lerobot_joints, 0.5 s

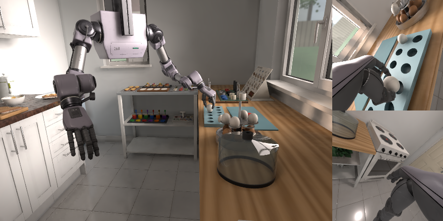R joints 22 23 85 23 -71 -2, 592 -425 986, 0 0 -100, 100 0 0, 96, tips 15 -12 123, 26 105 124, 5 106 125, -16 106 122, -40 102 103. L joints -32 36 118 -1 -54 39, 335 451 915, -2 18 -98, -97 -23 -3, 22, tips 14 -21 124, 23 -72 126, 5 -44 69, -11 -40 61, -27 -38 56. Torso joints 575. Base. Camera 1246 -578 1276, -78 57 -27, 60 80 -4
{"right_j1.pos": 22.0, "right_j2.pos": 22.7, "right_j3.pos": 85.4, "right_j4.pos": 23.2, "right_j5.pos": -70.8, "right_j6.pos": -1.9, "right_grip.pos": 100, "right_thumb_x.pos": 15.0, "right_thumb_y.pos": -12.0, "right_thumb_z.pos": 123.1, "right_index_x.pos": 25.9, "right_index_y.pos": 105.4, "right_index_z.pos": 124.4, "right_middle_x.pos": 5.0, "right_middle_y.pos": 106.3, "right_middle_z.pos": 125.3, "right_ring_x.pos": -16.1, "right_ring_y.pos": 106.2, "right_ring_z.pos": 121.7, "right_little_x.pos": -39.7, "right_little_y.pos": 102.0, "right_little_z.pos": 103.2, "left_j1.pos": -31.8, "left_j2.pos": 36.4, "left_j3.pos": 117.7, "left_j4.pos": -1.0, "left_j5.pos": -54.3, "left_j6.pos": 38.6, "left_grip.pos": 23, "left_thumb_x.pos": 13.7, "left_thumb_y.pos": -20.8, "left_thumb_z.pos": 124.2, "left_index_x.pos": 22.7, "left_index_y.pos": -71.6, "left_index_z.pos": 125.6, "left_middle_x.pos": 5.0, "left_middle_y.pos": -43.9, "left_middle_z.pos": 68.6, "left_ring_x.pos": -11.4, "left_ring_y.pos": -40.2, "left_ring_z.pos": 60.9, "left_little_x.pos": -27.1, "left_little_y.pos": -37.7, "left_little_z.pos": 55.6, "t1.pos": 575.3, "forward.pos": 0.0, "left.pos": 0.0, "turn_left.pos": 0.0}

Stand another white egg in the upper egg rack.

{"right_j1.pos": 22.0, "right_j2.pos": 22.7, "right_j3.pos": 85.4, "right_j4.pos": 23.2, "right_j5.pos": -70.8, "right_j6.pos": -1.9, "right_grip.pos": 100, "right_thumb_x.pos": 15.0, "right_thumb_y.pos": -12.0, "right_thumb_z.pos": 123.1, "right_index_x.pos": 25.9, "right_index_y.pos": 105.4, "right_index_z.pos": 124.4, "right_middle_x.pos": 5.0, "right_middle_y.pos": 106.3, "right_middle_z.pos": 125.3, "right_ring_x.pos": -16.1, "right_ring_y.pos": 106.2, "right_ring_z.pos": 121.8, "right_little_x.pos": -39.7, "right_little_y.pos": 102.0, "right_little_z.pos": 103.2, "left_j1.pos": -16.4, "left_j2.pos": 27.3, "left_j3.pos": 119.6, "left_j4.pos": 6.4, "left_j5.pos": -65.2, "left_j6.pos": 16.8, "left_grip.pos": 7, "left_thumb_x.pos": 16.1, "left_thumb_y.pos": -35.8, "left_thumb_z.pos": 121.3, "left_index_x.pos": 21.7, "left_index_y.pos": -56.6, "left_index_z.pos": 121.6, "left_middle_x.pos": 5.0, "left_middle_y.pos": -43.9, "left_middle_z.pos": 64.2, "left_ring_x.pos": -11.4, "left_ring_y.pos": -41.1, "left_ring_z.pos": 56.9, "left_little_x.pos": -27.1, "left_little_y.pos": -38.2, "left_little_z.pos": 53.3, "t1.pos": 575.3, "forward.pos": 0.2, "left.pos": -0.1, "turn_left.pos": 0.0}
